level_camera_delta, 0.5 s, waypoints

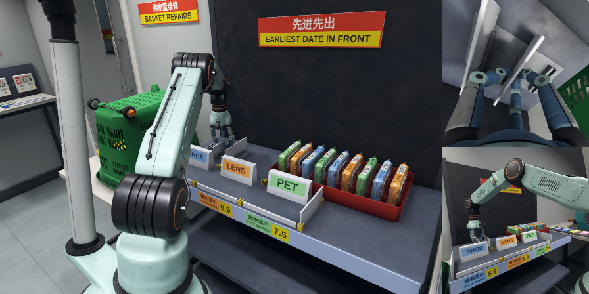R -31 507 1107, 0 100 0, -78 0 62, 7, tips 0 -17 147, 7 5 148, -8 5 148. Base. Camera 556, -3 43 90, 100 8 0

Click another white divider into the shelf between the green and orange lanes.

R501500500500500500516t500525486i470482474m529483476 B500500500
